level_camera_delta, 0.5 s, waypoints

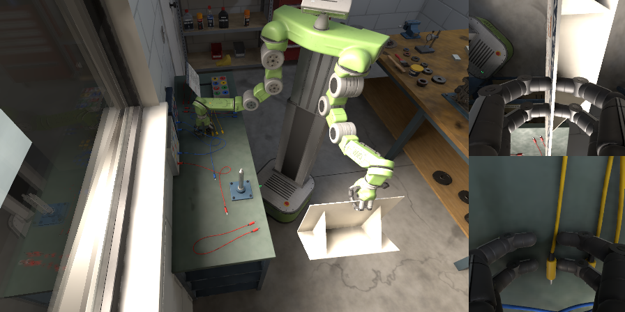R -214 1252 1215, 0 100 0, 99 0 16, 22, tips 19 -19 130, 18 19 130, -18 19 130, -18 -19 130. L 531 1009 546, 0 100 -1, 10 -1 -100, 0, tips 18 13 129, 18 -2 128, -18 -2 129, -18 13 129. Base. Camera 1250, -1 78 63, 100 1 0

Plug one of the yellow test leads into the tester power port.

R501502500500500500487t500506500i500493500m500493500r500509500 L500499500500500500500t500490493i500516486m500517485r500482487 B500500500
